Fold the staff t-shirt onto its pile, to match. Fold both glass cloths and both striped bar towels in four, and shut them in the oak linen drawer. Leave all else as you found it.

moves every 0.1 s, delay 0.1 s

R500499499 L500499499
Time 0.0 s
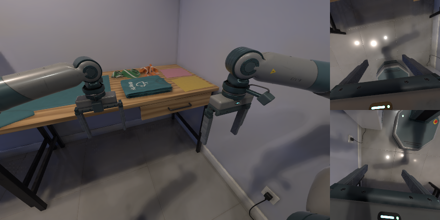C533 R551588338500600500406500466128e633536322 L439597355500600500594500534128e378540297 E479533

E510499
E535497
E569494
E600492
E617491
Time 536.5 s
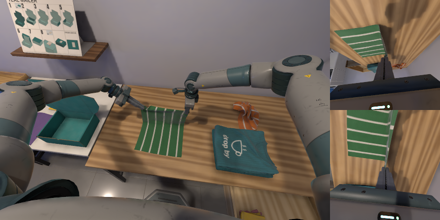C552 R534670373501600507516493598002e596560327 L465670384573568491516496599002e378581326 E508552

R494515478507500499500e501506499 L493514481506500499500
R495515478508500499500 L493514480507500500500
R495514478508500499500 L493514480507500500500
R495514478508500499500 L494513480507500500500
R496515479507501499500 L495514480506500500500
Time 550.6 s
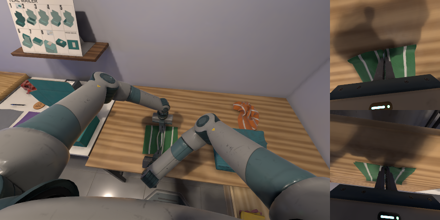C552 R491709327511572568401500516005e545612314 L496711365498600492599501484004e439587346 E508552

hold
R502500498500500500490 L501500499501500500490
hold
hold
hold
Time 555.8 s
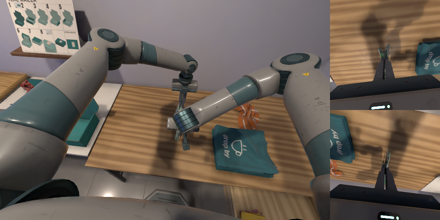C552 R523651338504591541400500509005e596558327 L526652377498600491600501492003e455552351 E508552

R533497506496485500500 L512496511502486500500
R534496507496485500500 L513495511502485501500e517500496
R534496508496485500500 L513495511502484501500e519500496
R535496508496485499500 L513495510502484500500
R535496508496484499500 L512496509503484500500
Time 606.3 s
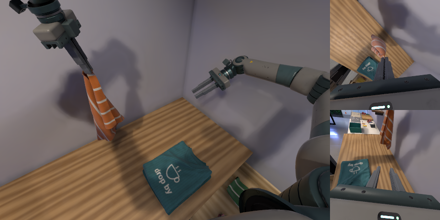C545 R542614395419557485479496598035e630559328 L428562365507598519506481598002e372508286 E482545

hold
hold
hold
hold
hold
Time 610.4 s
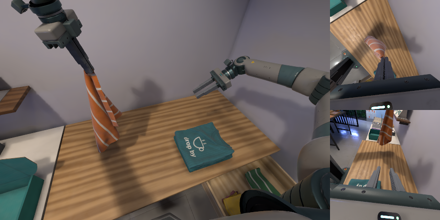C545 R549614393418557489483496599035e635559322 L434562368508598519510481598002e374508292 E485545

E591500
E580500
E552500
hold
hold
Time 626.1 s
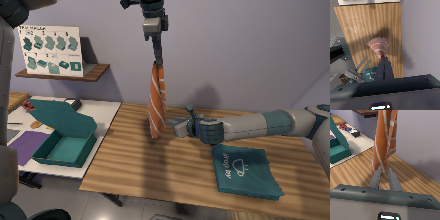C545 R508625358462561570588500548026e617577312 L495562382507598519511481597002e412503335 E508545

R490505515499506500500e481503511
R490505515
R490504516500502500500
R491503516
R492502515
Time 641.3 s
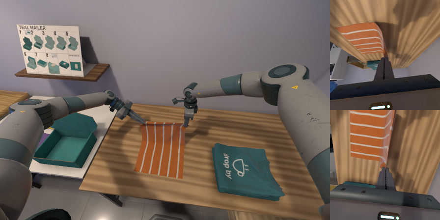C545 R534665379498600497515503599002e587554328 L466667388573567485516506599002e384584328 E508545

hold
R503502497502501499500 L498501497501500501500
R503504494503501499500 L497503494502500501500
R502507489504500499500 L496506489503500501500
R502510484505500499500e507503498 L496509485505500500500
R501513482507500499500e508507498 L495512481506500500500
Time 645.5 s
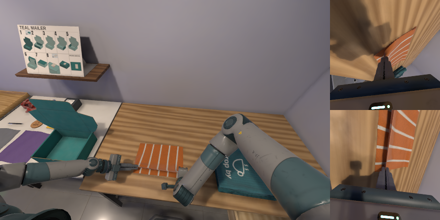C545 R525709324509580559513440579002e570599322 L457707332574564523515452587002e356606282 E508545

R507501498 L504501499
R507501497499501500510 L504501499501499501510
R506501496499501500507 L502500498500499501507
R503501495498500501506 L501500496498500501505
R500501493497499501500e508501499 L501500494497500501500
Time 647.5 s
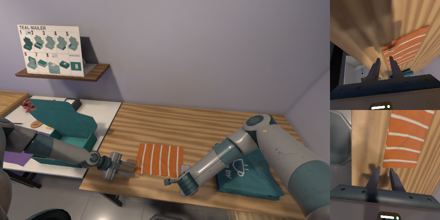C545 R525701315505593536509464593034e590596319 L455700323564577505522476595034e364578314 E508545

R501490501498498500500e509496499 L498490501498502504500e511481518
R500489501498498500500e509496499 L498491502499502504500e509484514
R501490501498497500500e508494500 L499492501499501504500e507488510
R501490502498498500500e505491502 L500494501
R502491501498498500500e503490503 L501496500499501501500
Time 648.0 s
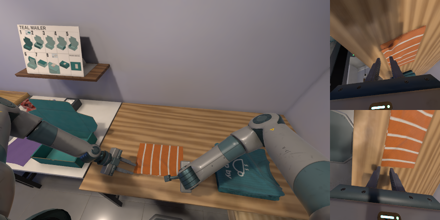C545 R525697316504594533505467594034e594593319 L454696325559580502525479595034e367571320 E508545

Re501494502
hold
R500499499
R500499499500500500500
hold
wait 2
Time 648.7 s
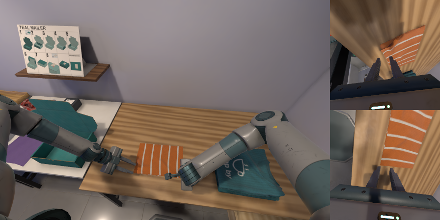C545 R525695316504595531504469595034e594592319 L454695325559581501526480595034e367570320 E508545

R502499499 L502499499
hold
hold
hold
R499499500500498499503 L505497501500501500503
R496499500501496498507 L509495503500503499507
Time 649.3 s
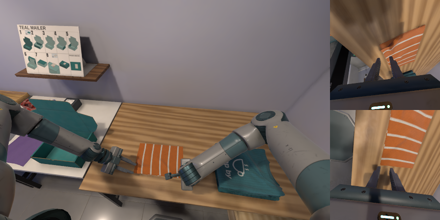C545 R526695316504595531503469595037e594591319 L455695325559581500526480594037e368570321 E508545

R492498500502493496500 L516491507500506498500
R490497500502490495505 L520489509500509497506
R488496501503487493500 L523487511500511498500
R486496501503486493506 L522488512500512499506
R485496501503485493500 L520489512499513500500e524492520
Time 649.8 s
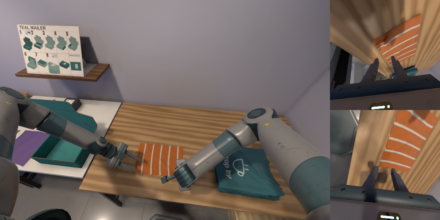C545 R521694317506593535486466593052e585590323 L463691329561579492538479590053e375567328 E508545

R485495501503485493506 L518490512499513501505e523493518
R485495501503485492500 L514491512499512503500e524491518
R485495501503485492506 L511492512500512505506e528489520
R485495501503485492500 L508493514500511506500e529486520
R485496501503485493506 L506494516501511508506e530487519
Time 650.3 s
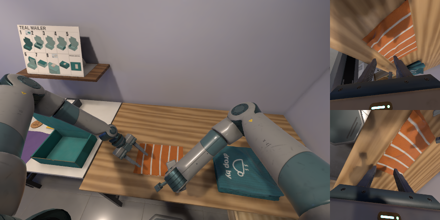C545 R514693318508591541461466585064e571587326 L469688335555581480555483582064e386562336 E508545

R485496501503485493500 L504494518501510509500e529487517
R485495501503486493506 L502495520502510510506e529486516
R485495501504486493500e477499501 L499494524503509512500e529486516
R484495500503485493504e484505499 L497494527504508513505e529486514
R485496500503485493500e485505498 L497494529506508513500e528486512
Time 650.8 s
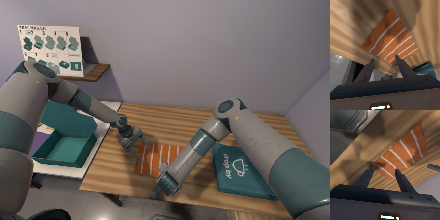C545 R507691319508588547439467572080e560586327 L469686345538589476569490572081e399555342 E508545

R486497501503486492503e487506498 L499495526506509511503e527490511
R488498501504487492500e490511496 L501497522506511508500e521498508
R488499501504488492503e493514495 L503500517505513506503e514506505
R489501501504489492500e491511496 L505502514505515504500e510512503
R489502501503489492503e489510496 L507503512505516504503e509515502
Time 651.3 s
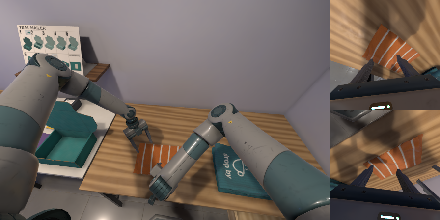C545 R501690320509585553422473557086e554590326 L469685355523595478581493558087e407554345 E508545

R489503501503489493500e487507496 L508505512506516503500e510517503
R490504502503489493503e489508496 L510506511506516503503e511518502
R491504502504489493500e487507496 L512508510506516503500e513520503
R491506501504489492503e490512494 L514509509505516503500e515521503
R492507501504489492500e495515493 L516511507505515503500e516523503
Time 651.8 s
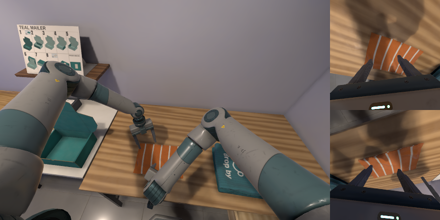C545 R496692321509581558411481541095e549594324 L474688360514597481593494535093e412561346 E508545

R492508502503489492503e498517492 L518512506505515503506e518524502
R493509502503489492500e496514493 L520514505506516504500e520526502
R493510503504489492503e495513493 L522516504506516504500e522528501
R494511502504489492500e493511494 L525518502506516503500e522531499
R495512502504489493500e495512493 L526519501506515503505e526530499
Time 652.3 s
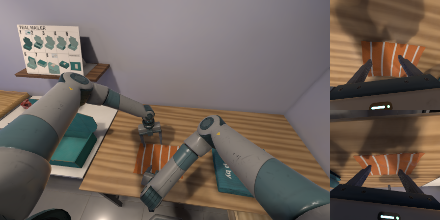C545 R492697323509577564403491524101e546601320 L482695363505599487599497511099e420572347 E508545

R496513502503490493500e495510494 L527520499505515503500e531525500
R497513502503490494504e499512493 L527520498505514503500
R498510502502492495500e499509495 L524516497504511502500
R500508501502494496500 L518511497503507501500e518515498
L509506498502504500500
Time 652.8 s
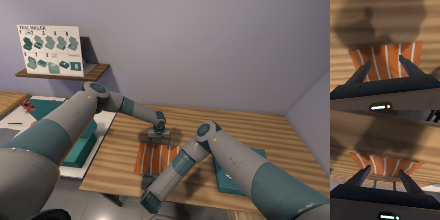C545 R491703324507573568401500511105e544606317 L493704362499600492600500492104e432581347 E508545

hold
L501500499
hold
hold
hold
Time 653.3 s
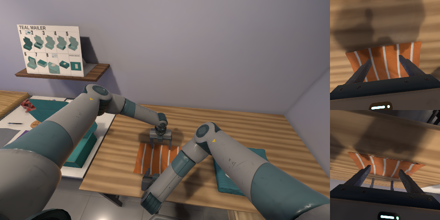C545 R491703324507573568400500510105e544606317 L494704362500600493600500490104e433582346 E508545

hold
R501500499e505503499 L500500499
R501502499e508507497 L500502499
R502505500e511511495 L500505499
R502508500e510512494 L500508499
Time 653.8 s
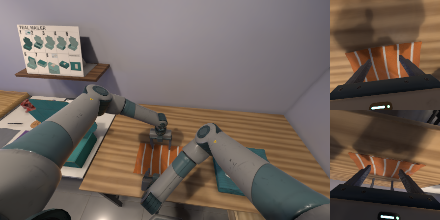C545 R491704324507573568400500510105e546608316 L494706362500600493600500490104e433583346 E508545

R502510500e508511494 L500510499
R501511499 L500511500
R501511499 L500511500
R500511498 L500511499
R501511499 L500511499
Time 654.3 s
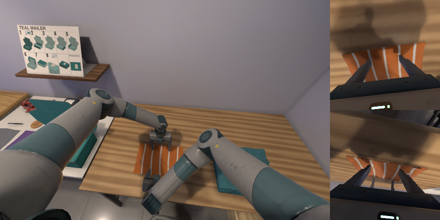C545 R491709325507573568400500510105e547612314 L493711363499600493600500490104e434587345 E508545

R501510499 L501509499
R501508499 L501507499
R500505499 L501505499
R500503499
hold
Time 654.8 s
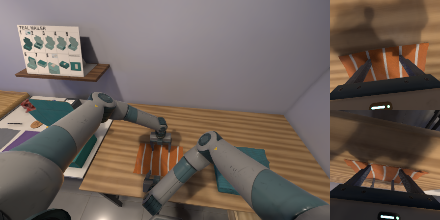C545 R491712325507573568400500510105e546614313 L493714363499600493600500490104e435590344 E508545

hold
hold
hold
R501502499499500500490 L501500499500500501492
R501502499499500500490 L501500499500500501490
R502502499499500500492 L502500499500500500490
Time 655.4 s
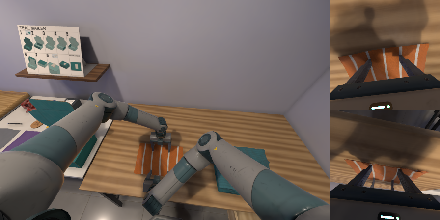C545 R491712325507572569400500510095e547614313 L494714363499600494600500490094e436590344 E508545

R503502499499500500490 L502500499500500500490
R503502498499500500491 L502500498500500500490
R503502498499500500490 L502500498500500500490
R503502498499500500492 L501500498500500500490
R503502499499500500490e499498502 L501500499500500500490
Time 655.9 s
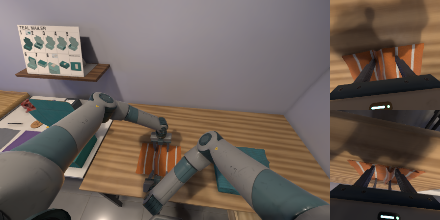C545 R492712325507573568400500510070e547614313 L494714363499600494600500490072e436590344 E508545

R503502499499500500490 L502500499500500501490
R503502499500500500490 L502500499500500501490
R503501499500500500492
R503501499499500499490 L502500499500500500490
R503501499499500499490
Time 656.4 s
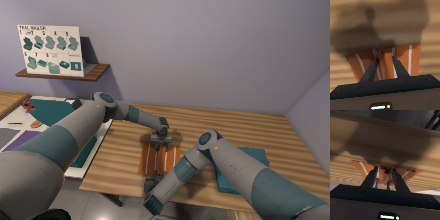C545 R493712325507573568400500510046e547613313 L495714363499600494600501490044e437590344 E508545

R503501499499500500490 L502500498500500500490
hold
R503501499500500500490 L502499498500500500492
R504501499
R504501499500500500491 L502499499500500500492
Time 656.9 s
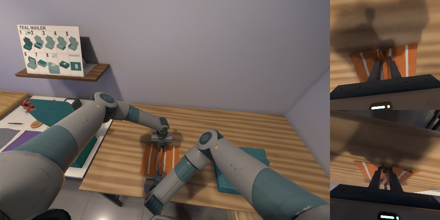C545 R493712325506573568400500510026e547613313 L496714363499600494599500490026e437590344 E508545

hold
R503501499499500500491 L502499499500500500491
R503501499 L502499499
R503501499500500499495 L502500499500500500495
R504501498 L502499499500500500495
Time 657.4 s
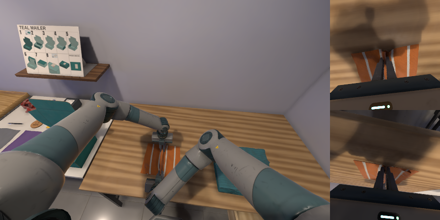C545 R494712325506573568400500509005e548613314 L496714362499600493600500490006e437590344 E508545

L502499499
hold
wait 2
R502496499 L501495499
R502491499 L501490499
R502482499 L501481500
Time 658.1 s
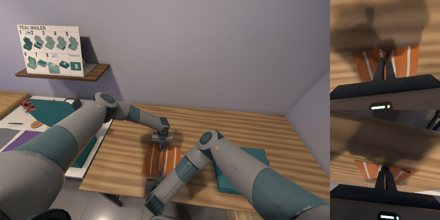C545 R494711324507573568400501509005e548612314 L497713362499600493599500490006e437589344 E508545

R502475499 L501475499e497482506
R503470498 L502469499
R503467498 L503466498
R504467498499501500500 L504466499
R504467498 L505466499500500500490
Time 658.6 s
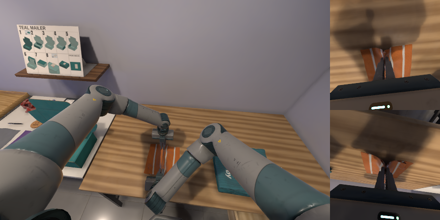C545 R495700324507573568400500509005e550605319 L497702362499600494599500490005e434580347 E508545

R506468500497501500500 L506466501
R508469501496500501500 L509467502e503478505
R511470503494500501500 L511467504
R514471504494500501500 L514468505
R516471505494500500500 L516468507
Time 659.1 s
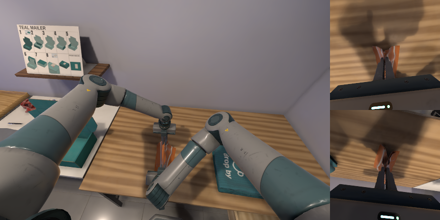C545 R498686325506577564400500510005e557594324 L501688363499600494600500490004e435570349 E508545

R517471506494500500500 L518469508
R517471507494500500500 L519469508
R518472507494501501500 L519469508
R518472506494501501500 L519470508
R518472505493500501500 L518470508e516485502
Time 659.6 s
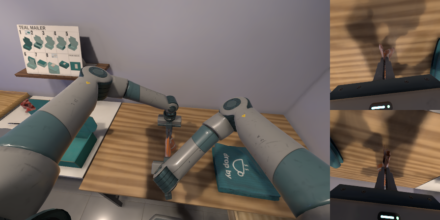C545 R506674329506582557400500510005e569580328 L508675366499600493599500490004e439564350 E508545

R518473505493500500500 L518471508
R518473506493500500500 L519471508
R519474506493500500500 L520471508
R520474506493500501500 L521472509
R519476505493500501500 L520474508
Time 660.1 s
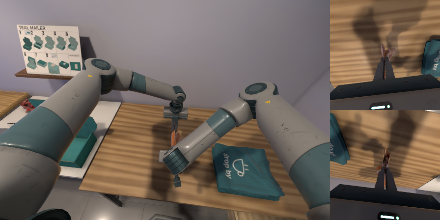C545 R514662332505587548400500509005e582565329 L516663370499600493599500490004e445557350 E508545

R518478504493500501500 L519476508
R515483503 L515480507
R511488502496501500500 L511485505
L506491503
hold
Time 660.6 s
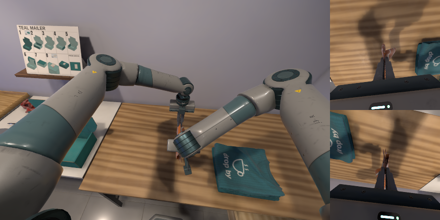C545 R520654335504591542400500510005e591556327 L523654373499600493599500490004e449554350 E508545

hold
R499500497
hold
hold
hold
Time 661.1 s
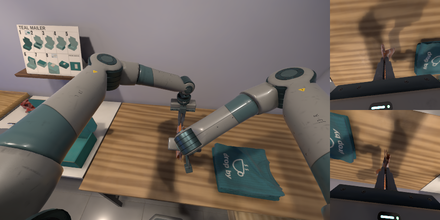C545 R521653335504591541401500510005e591556327 L524654373499600493599500490004e450554350 E508545

hold
hold
R504500499499498500500 L501498502500498500500
R509499501498495500500e514490497 L503497504501495500500
R517498504497492500500 L507495507501492500500
R524497506497489500500 L510494509501489500500
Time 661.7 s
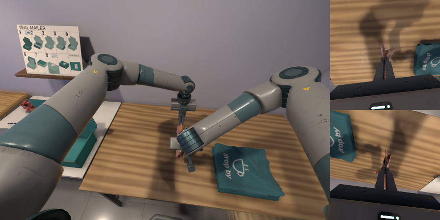C545 R524653336502591541400500505005e595553326 L525654374499600493600500495004e451555350 E508545

R530497508496487500500 L513494510501486500500
R534496510496485499500 L514494511501485500500e518500498
R535495511496485499500 L514493511501484500500
R535495512496484499500e546488473 L513492511501484500500
R534494513496484499500e545490472 L513492510501484500500
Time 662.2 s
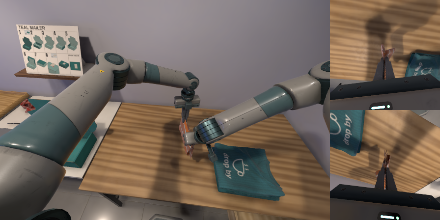C545 R537651341494593536401500483005e613544316 L531651378501600494599500517004e457553349 E508545

R534495513496484499500e543495471 L513493510502484500500
R535495514496484499500e537495472 L514494510502483500500
R534495515496484498500e534500473 L514494509502483500500
R534495516497484498500e529500475 L514493509501484500500
R534495516497484498500e522497479 L513493508501484500500
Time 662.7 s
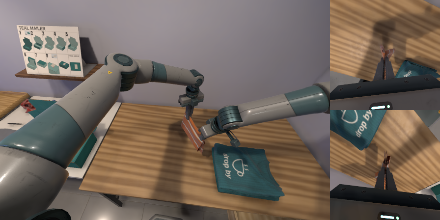C545 R552649348488595528408500460005e630543304 L537649382502600496592500540004e464554348 E508545

R534495516497484498500e515490484 L513493507501484500500
R533495516497484497500 L514493506501484500500
R531495516497485497500 L513494506501485500500
R529495515497487497500 L512494505501486500500
R522496512498489498500 L509495504501489500500
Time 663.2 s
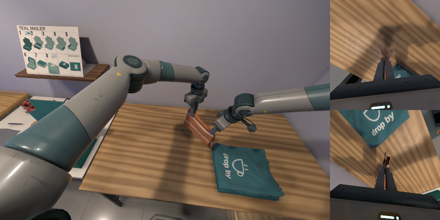C545 R566647355484596521420500440005e636538297 L544647385502600497580500560004e472554346 E508545

R516497508498492498500e505506496 L506496502501492500500
R509499503e503507498 L503498500
R504499500 L500498499
L498498499500499500500
hold
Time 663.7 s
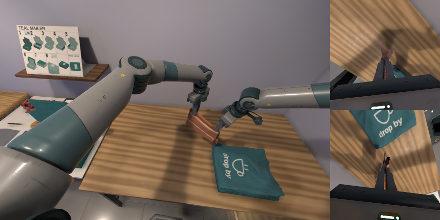C545 R571646357484597518424500435005e637539295 L546646386502600498576500565004e474554345 E508545

hold
hold
B500500499
L498499499 B499497494
B497491484
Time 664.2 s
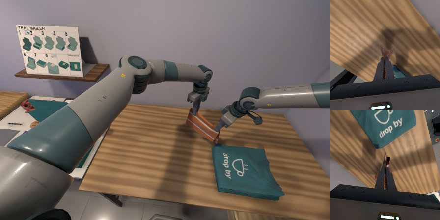C545 R571646357484597518424500435005e638539295 L546646386502600497575500566004e475554344 E508545

B496485473
B494480462
B492475452
B490470443
B489467436
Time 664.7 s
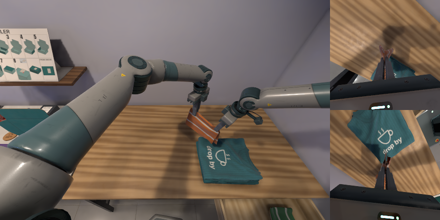C545 R571646357484597518424500435005e638539295 L546646386502600497575500566004e475554344 E508545

B488464430
B487462425
B486460421
B486459420
B486459421
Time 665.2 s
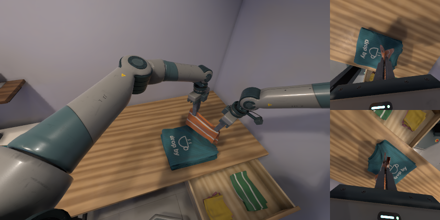C545 R571646357484597518425500434005e638539295 L546646386502600497575500566004e474554344 E508545

B486460422
R498499498500500499500 B487462426
B488465431
B489468437
B491472445
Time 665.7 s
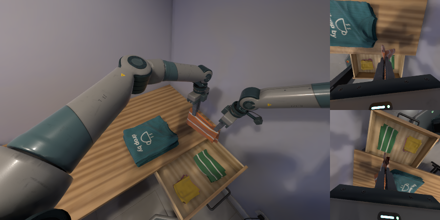C545 R570646357484597519425500434005e636539296 L545646386502600497575500566004e473554345 E508545

B493477454
B495482464
R497500499 B496487475
B498492486
hold
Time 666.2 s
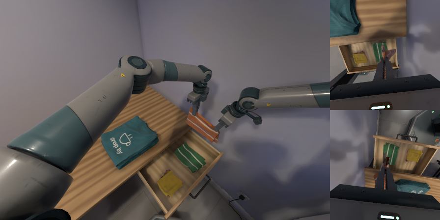C545 R570646358484597519425500434005e636539296 L545646386502600497575500566004e473554345 E508545

hold
hold
hold
hold
hold
